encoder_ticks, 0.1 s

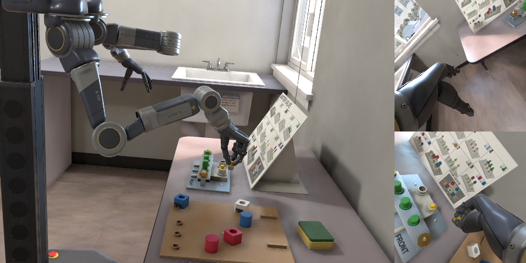R joints 34 34 -45 85 28 -72 -5, 574 -184 110, 0 0 -100, 95 32 0, 1, tips 16 39 124, 24 55 125, 6 56 126, -10 43 56, -22 42 51. L joints 17 83 99 123 -54 -114 -136, 244 438 205, 0 0 -100, -100 0 0, 96, tips 15 12 123, 21 -106 124, 4 -106 125, -13 -107 122, -28 -104 102. Torso joints 577. Base. Camera 305 -1387 556, 12 95 -28, 99 -10 8
2436,2433,1540,3014,2366,1232,1987,1,16,39,124,24,55,125,6,56,126,-10,43,56,-22,42,51,2236,2995,3176,3445,1430,751,504,96,15,12,123,21,-106,124,4,-106,125,-13,-107,122,-28,-104,102,577,0,0,2048

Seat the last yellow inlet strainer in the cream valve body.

2357,2437,1521,3010,2315,1242,2085,0,16,56,118,22,48,122,6,46,121,-10,43,56,-22,42,51,2236,2995,3175,3445,1429,751,504,96,15,12,123,21,-106,124,4,-106,125,-13,-107,122,-28,-104,102,577,0,0,2048
